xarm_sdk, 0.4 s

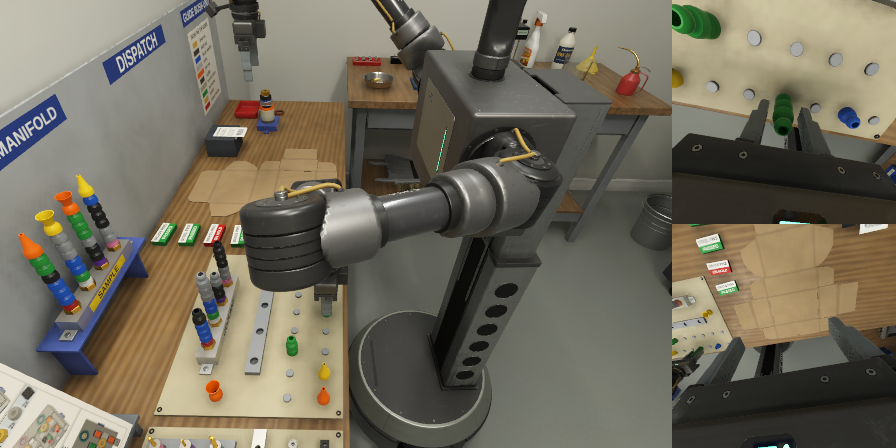R 557 -288 395, 0 0 -100, 0 -100 0, 110. L 367 204 41, 0 0 -100, -5 -100 0, 39. Base. Camera 379 734 726, -4 -76 -65, -100 4 2
right.set_servo_cartesian([556.6, -288.1, 394.8, 180.0, 0.1, 0.0])
right.set_gripper_position(850)
left.set_servo_cartesian([366.7, 204.0, 41.5, -180.0, 0.1, -2.7])
left.set_gripper_position(300)
base.move(0.0, 0.0, 0.0)

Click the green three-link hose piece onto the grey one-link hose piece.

right.set_servo_cartesian([556.2, -288.0, 394.9, 180.0, 0.1, 0.0])
left.set_servo_cartesian([366.3, 204.7, 14.5, -180.0, 0.1, -2.8])
